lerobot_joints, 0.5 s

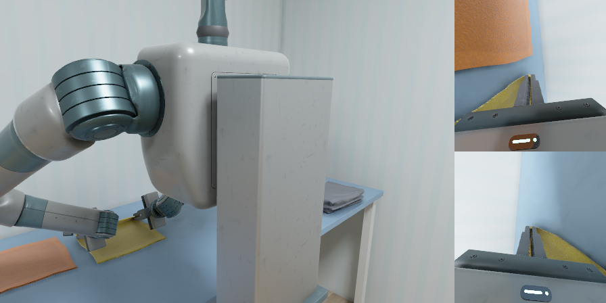R joints 64 27 -122 105 -13 -82 31, 648 -135 29, 89 -2 -45, -45 1 -89, 5. L joints 60 24 -115 103 -14 -81 25, 649 91 31, 89 -2 -45, 45 -1 89, 5. Torso joints 815. Base. Camera -443 455 563, 69 -69 -22, -71 -71 1
{"right_j1.pos": 64.2, "right_j2.pos": 26.8, "right_j3.pos": -121.8, "right_j4.pos": 104.5, "right_j5.pos": -12.7, "right_j6.pos": -81.8, "right_j7.pos": 31.3, "right_grip.pos": 4, "left_j1.pos": 60.1, "left_j2.pos": 24.5, "left_j3.pos": -115.4, "left_j4.pos": 102.9, "left_j5.pos": -13.8, "left_j6.pos": -80.9, "left_j7.pos": 25.1, "left_grip.pos": 4, "t1.pos": 814.7, "forward.pos": 0.0, "left.pos": 0.0, "turn_left.pos": 0.0}

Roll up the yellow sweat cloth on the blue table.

{"right_j1.pos": 66.1, "right_j2.pos": 27.1, "right_j3.pos": -120.5, "right_j4.pos": 103.9, "right_j5.pos": -8.1, "right_j6.pos": -78.2, "right_j7.pos": 29.6, "right_grip.pos": 5, "left_j1.pos": 62.4, "left_j2.pos": 24.4, "left_j3.pos": -114.9, "left_j4.pos": 102.1, "left_j5.pos": -8.9, "left_j6.pos": -78.1, "left_j7.pos": 23.9, "left_grip.pos": 5, "t1.pos": 814.8, "forward.pos": -0.1, "left.pos": -0.3, "turn_left.pos": 0.0}
